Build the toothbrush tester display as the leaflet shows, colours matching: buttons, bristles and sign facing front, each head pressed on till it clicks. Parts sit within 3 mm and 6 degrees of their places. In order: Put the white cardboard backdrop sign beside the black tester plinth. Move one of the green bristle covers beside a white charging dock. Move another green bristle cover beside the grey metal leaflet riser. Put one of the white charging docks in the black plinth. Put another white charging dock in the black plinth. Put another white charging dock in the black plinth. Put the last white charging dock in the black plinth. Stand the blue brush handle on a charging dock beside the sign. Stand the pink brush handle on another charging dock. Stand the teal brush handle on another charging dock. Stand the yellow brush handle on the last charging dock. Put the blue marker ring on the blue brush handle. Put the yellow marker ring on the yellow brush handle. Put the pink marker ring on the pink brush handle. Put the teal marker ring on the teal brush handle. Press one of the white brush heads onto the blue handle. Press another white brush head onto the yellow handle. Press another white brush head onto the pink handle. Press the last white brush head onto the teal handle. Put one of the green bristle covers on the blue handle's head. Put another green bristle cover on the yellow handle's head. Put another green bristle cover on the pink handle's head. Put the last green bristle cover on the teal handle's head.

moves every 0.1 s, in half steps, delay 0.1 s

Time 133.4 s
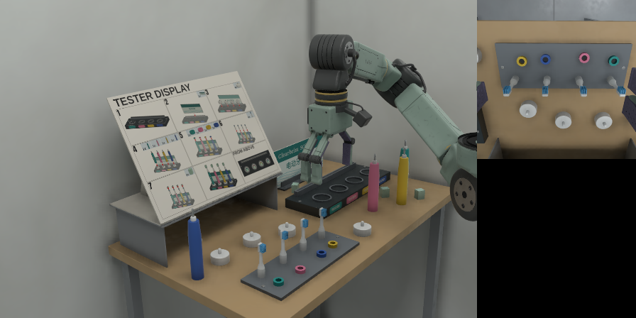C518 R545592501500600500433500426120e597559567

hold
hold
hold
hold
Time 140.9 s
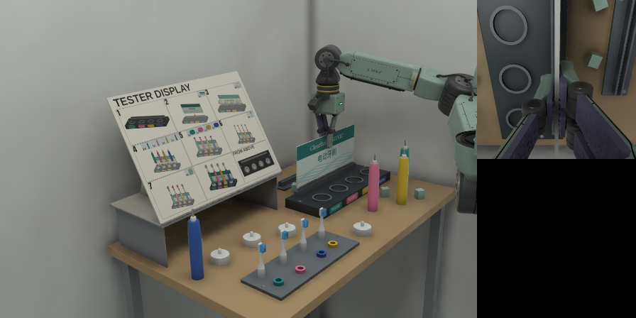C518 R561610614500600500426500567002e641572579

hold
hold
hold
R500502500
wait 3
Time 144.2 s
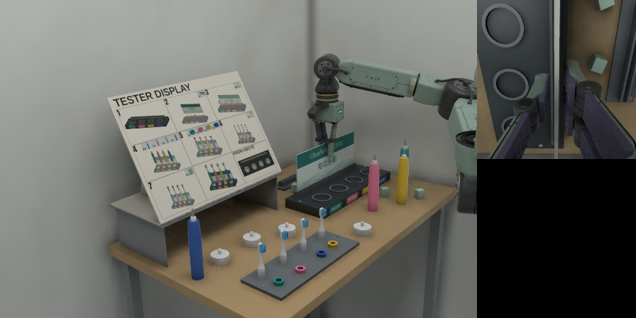C518 R561616615501600500426501567013e642575580

R498434502500506500500
R496432504502514498500
R494448506504526498500
R494476508504534496500
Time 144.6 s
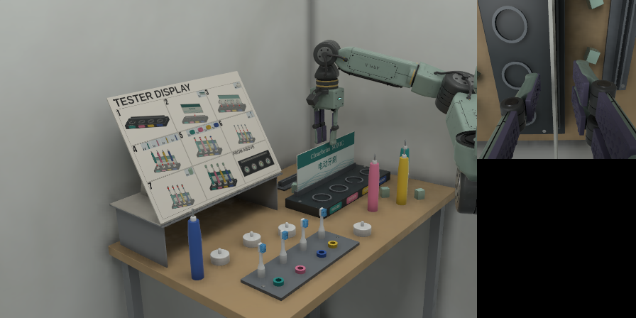C518 R561604615501600500429501570035e639569579

R494494510504540496500
R493498512504540496500
R493498510504538496500
R493498510502540496500
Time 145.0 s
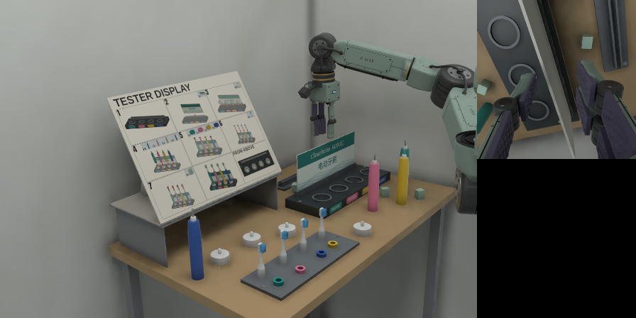C518 R559601617504600502450500586039e635565578

R493502510502540494500
R493500510502540494500
R492500508502538494500
R493500510502540496500
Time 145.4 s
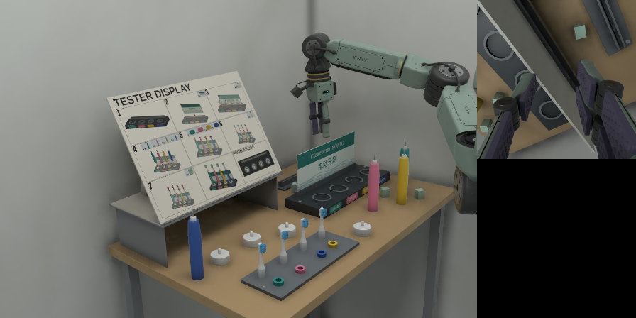C518 R558601620509600501480501598039e628563578

R493500510502540496500
R493500510502538494500
R492500508500538494500
R492500508500540494500
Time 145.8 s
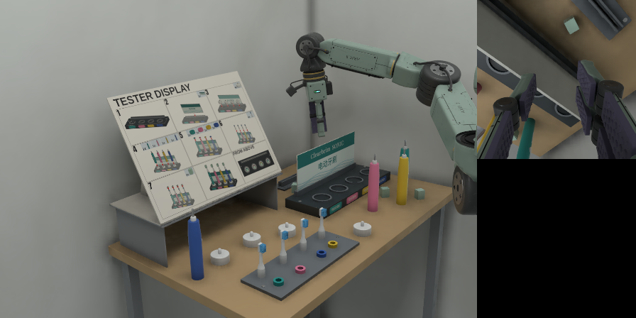C518 R556601622512599499504500600039e624563577

R494500510500540494500
R493500510500538494500
R492502508500538496500
R492504508498540496500
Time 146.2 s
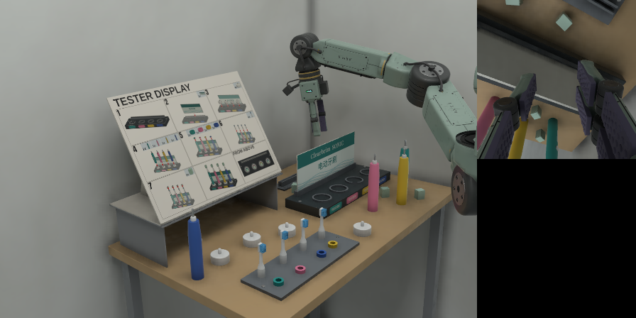C518 R555601624515599494532500595039e618563577

R493506510498540494500
R493510510498540494500
R490514508498540494500
R492518508498540496500
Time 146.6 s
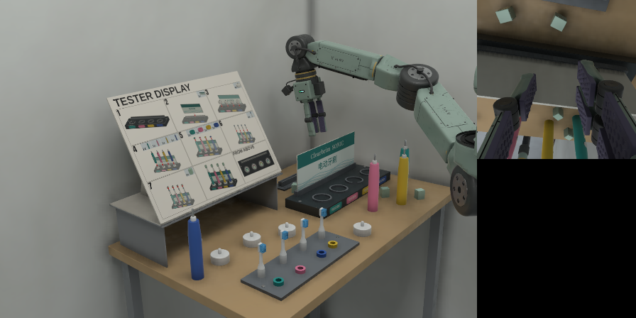C518 R553602625516598488557500582039e611565577

R492524508498538496500
R492536508496538496500
R492562508496536496500
R494584508498528498500
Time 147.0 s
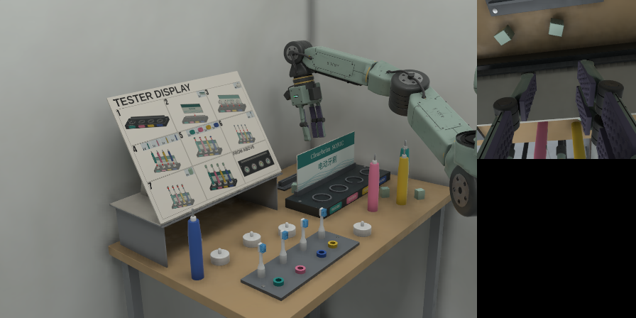C518 R552607627515597481578500562039e606569578

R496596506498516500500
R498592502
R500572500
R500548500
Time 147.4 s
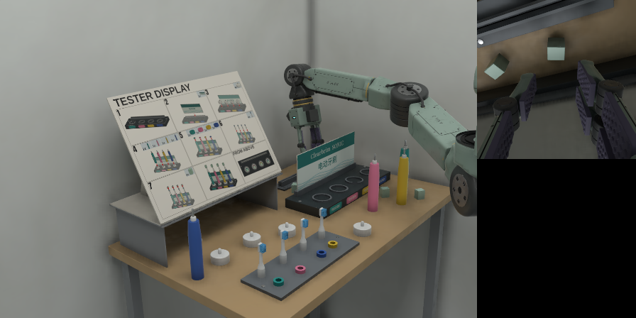C518 R551625628513597477586500551039e609577582

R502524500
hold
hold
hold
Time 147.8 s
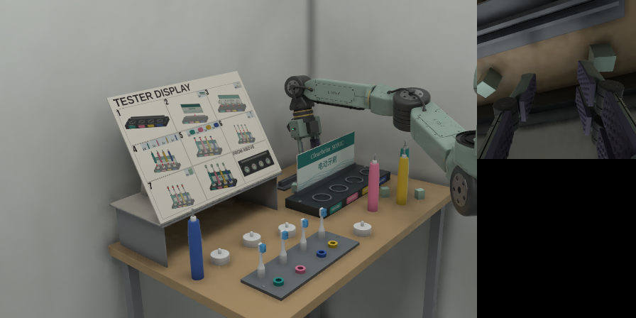C518 R551632628513597478586500551039e611580583

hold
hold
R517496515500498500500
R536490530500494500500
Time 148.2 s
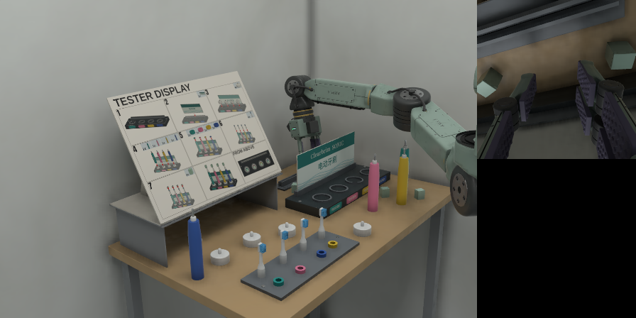C518 R551632628513597478586500551039e611580583

R552488545500492500500
R556492547502492500500
R546502540502494498500
R527512525500496498500
